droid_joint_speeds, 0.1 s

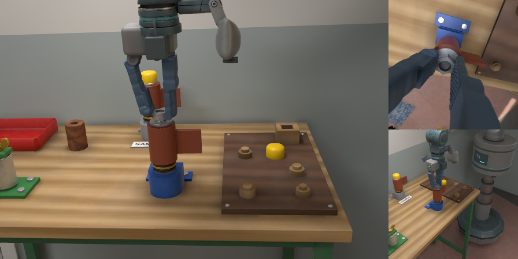R joints -16 60 61 0 60 -87, 717 201 147, -1 0 -100, -98 -22 1, 23. Torso joints 330. Camera 424 831 399, 33 -86 -39, -94 -34 -5

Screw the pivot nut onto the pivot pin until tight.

[-0.02, 0.05, -0.09, 0.03, 0.05, 2.22, 1.00, 0.000]
